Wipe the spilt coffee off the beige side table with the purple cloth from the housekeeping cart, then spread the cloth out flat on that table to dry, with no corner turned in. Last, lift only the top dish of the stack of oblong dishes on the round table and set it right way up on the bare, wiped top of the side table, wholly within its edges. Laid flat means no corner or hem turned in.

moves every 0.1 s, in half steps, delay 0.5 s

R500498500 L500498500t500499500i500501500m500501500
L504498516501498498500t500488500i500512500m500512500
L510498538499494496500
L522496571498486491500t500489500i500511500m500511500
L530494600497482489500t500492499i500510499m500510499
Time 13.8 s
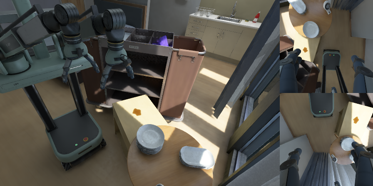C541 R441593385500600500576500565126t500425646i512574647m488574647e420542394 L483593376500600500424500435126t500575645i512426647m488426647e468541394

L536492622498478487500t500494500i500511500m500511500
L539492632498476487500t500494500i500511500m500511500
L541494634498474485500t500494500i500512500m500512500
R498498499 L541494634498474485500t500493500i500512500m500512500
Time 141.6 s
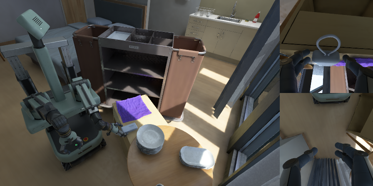C541 R413713357508599493576498566045t500468645i512530647m488530647e391661376 L482758426565568534454500589085t500552646i512450647m488450647e428713426

Lt500504500i500505501m500504500
Li500505501m500505500
L500500500i500505500m500505500
Lm500505500
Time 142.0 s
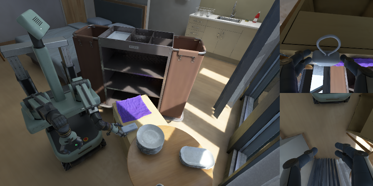C541 R413713357508599493576498566045t500468645i512530647m488530647e391661376 L483759426565568534454500589074t500546646i512453646m488455647e429713426

Li500505500m500499500
Li500505500m500498500
Li500505500
Li500505500
Li500505500
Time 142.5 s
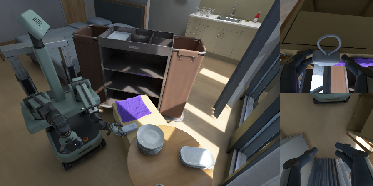C541 R413713357508599493576498566045t500468645i512530647m488530647e391661376 L483758426565568533454500589073t500549646i512457647m488460647e428713426

Li500505500
Li500505500
Li500505500
Lt500495500i500502500m500503500
Lt500484499i500509499m500511499
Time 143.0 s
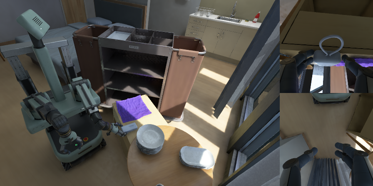C541 R413713357508599493576498566045t500468645i512530647m488530647e391661376 L483758427565568533454500589072t500549646i512461646m488459647e428713426

Lt500472496i500519496m500520497
Lt500465491i500526493m500526494
Lt500468492i500527493
Lt500466491i500530492m500526494
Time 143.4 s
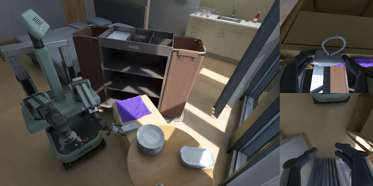C541 R413713357508599493576498566045t500468645i512530647m488530647e391661376 L483758426565568533454500589070t500549646i512464647m488459647e428713426

hold
hold
hold
hold
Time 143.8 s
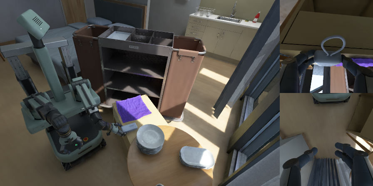C541 R413713357508599493576498566045t500468645i512530647m488530647e391661376 L483759427565568533454500589059t500541645i512465646m488464646e428713426

L500490500
L500482500
L500472500
L500468500
L500466500
L500466500
L500476500
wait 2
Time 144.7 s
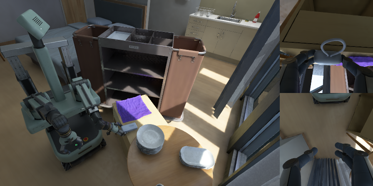C541 R414713357508599493576498566045t500468645i512530647m488530647e391661376 L483756427565568533454500589059t500541645i512465646m488464647e429710426

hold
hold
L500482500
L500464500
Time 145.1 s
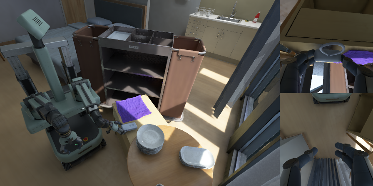C541 R413713357508599493576498566045t500468645i512530647m488530647e391661376 L483751427565568533454500589059t500542645i512465646m488465647e429707427

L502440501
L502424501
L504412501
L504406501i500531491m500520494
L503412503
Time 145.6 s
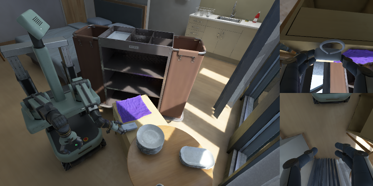C541 R413713357508599493576498566045t500468645i512530647m488530647e391661376 L483750427565568534454500589059t500541645i512465646m488465647e428705427

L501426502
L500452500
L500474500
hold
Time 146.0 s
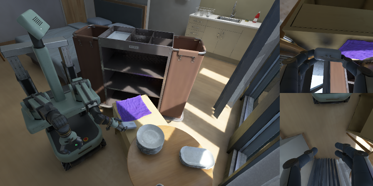C541 R413713357508599493576498566045t500468645i512530647m488530647e391661376 L483738427565568533454500589057t500541645i512465646m488469646e429695427

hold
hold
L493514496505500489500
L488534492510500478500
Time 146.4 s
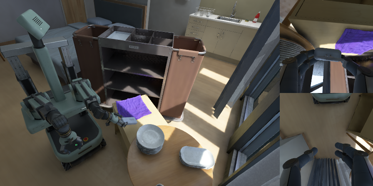C541 R413713357508599493576498566045t500468645i512530647m488530647e391661376 L484726427565568533454500589057t500541645i512465646m488469646e429687427

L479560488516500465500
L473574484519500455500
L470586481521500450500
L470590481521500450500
